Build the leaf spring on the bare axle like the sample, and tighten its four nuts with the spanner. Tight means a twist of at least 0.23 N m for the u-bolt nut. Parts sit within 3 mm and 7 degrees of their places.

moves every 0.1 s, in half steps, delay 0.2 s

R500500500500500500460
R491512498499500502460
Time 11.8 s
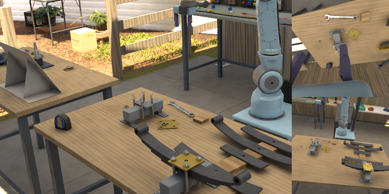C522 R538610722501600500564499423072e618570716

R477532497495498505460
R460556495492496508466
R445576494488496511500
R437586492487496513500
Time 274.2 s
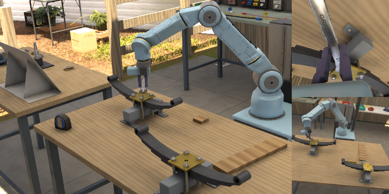C522 R485677724501600499600499495018e560593715

R516498496500528500500
R519498494500534500500
R521498491500538500500
R520498489500538500500
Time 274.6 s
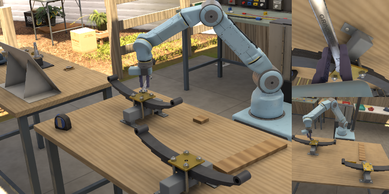C522 R489676723500600499597499474018e562591713

R520498489500538500500
R520498487500538500500
R517498486500538500500e513492476
R517498484498538500500
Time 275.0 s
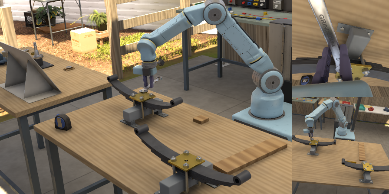C522 R493676720500600499585499448018e565589710

R516498482500538500500
R514498482500538500500
R514498480500538500500
R512498479498540500500
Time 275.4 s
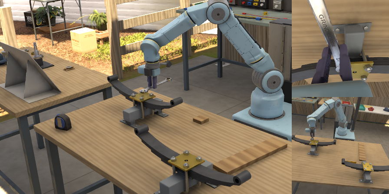C522 R496676717500600500570499428018e568588705

R511498477498540500500
R509498477500538500500
R507498476500540500500
R505498476500538500500
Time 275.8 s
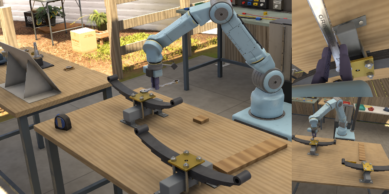C522 R499676713500600499543499410018e570587701

R503498479500530502500
R502498483500522502500
R500498490500514500500
hold
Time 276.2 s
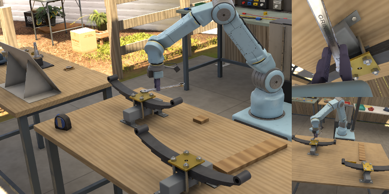C522 R500676710499600500524500403018e571587698

R499498496
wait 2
R500498498500498500500
R498498499500496500500
R498498500498494500500
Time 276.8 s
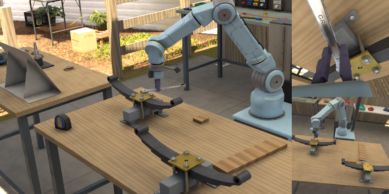C522 R500676709500600500520500402018e571587697

R499500502498492500500
R505500505500494500500
R510498508502496500500
R517490512
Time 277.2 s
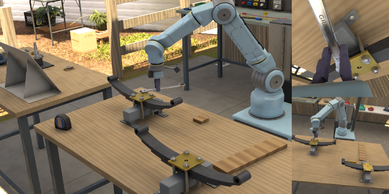C522 R500676709500600499524499403018e571586698

R522482515500498500500
R517472512500496500500
R508468506500492500500
R497478505500478500500
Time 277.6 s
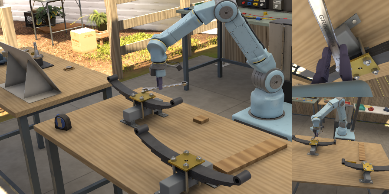C522 R504674712499600500526500403018e576584700

R489492507500460500500
R484500510500444500500
R482500512500436500500
R483498514500432500500
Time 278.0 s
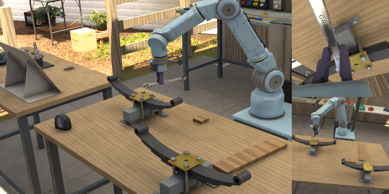C522 R502670713500600499552499415018e575583703

R482498512500430500500
R482500512500430500500
R482502512500434500500
R486508509500444500500
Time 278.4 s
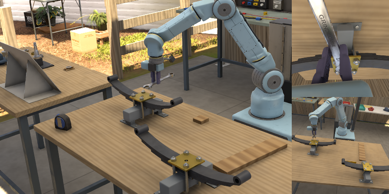C522 R498670716500600499588499452018e572585708

R489516507500458502500
R495522505500476502500
R499524502500492500500
R500514500500498500500
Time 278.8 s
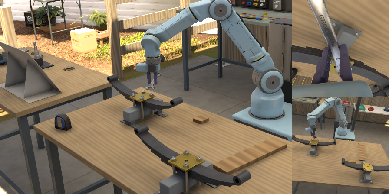C522 R496673718500600499598500482018e569586711

R500504500
hold
hold
R498502500
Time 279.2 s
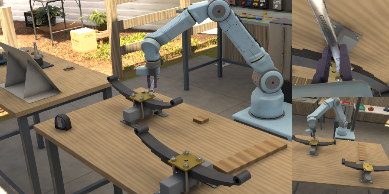C522 R496675718500600499599500484018e568587711

R498504499
R499506494
R500502490
R500500490
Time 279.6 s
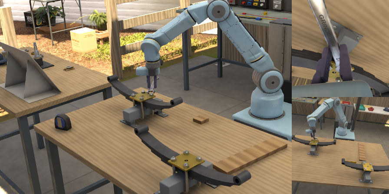C522 R496676717500600499599500484018e568587711

R501500494500502502500e501500487
R503500497
R509498496500506500500
R514498497500516500500
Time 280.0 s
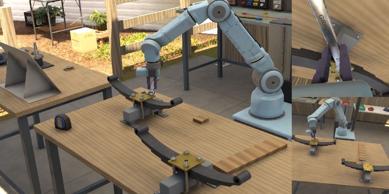C522 R496676716499600499598500483018e568587709

R517498494500522500500
R518500490500524500500
R516500490500522498500
R510498490500516498500
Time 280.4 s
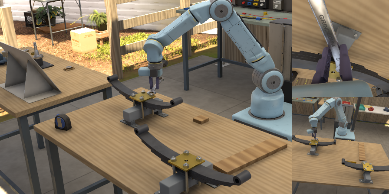C522 R499677714499600499594500466018e571586708

R506498490500510500500
R503500493
hold
hold
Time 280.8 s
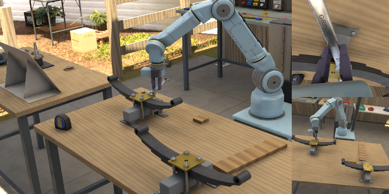C522 R501676713499600499591500459018e572585706

R500498500
hold
R499498494
R498500490
R497500488
R500500492500502500500
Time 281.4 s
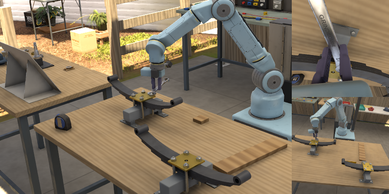C522 R500676712499600499592500460018e572585706

R504498493500510500500
R509498494500520500500
R514498491500528500500
R516498488500534500500
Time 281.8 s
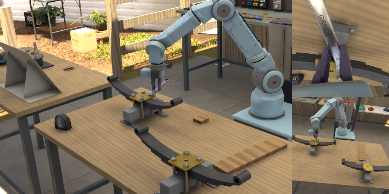C522 R501676710499600499588500453018e572585705

R517500486500538500500
R517500484500538500500
R514500482500538500500
R514498482500538498500
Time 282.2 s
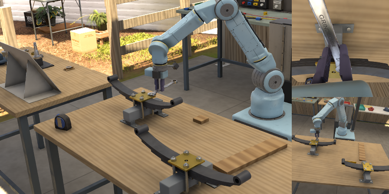C522 R504676707499600499575500433018e575584701

R512498481500536498500
R512500479500536500500
R510500479500538500500
R509500477500538500500
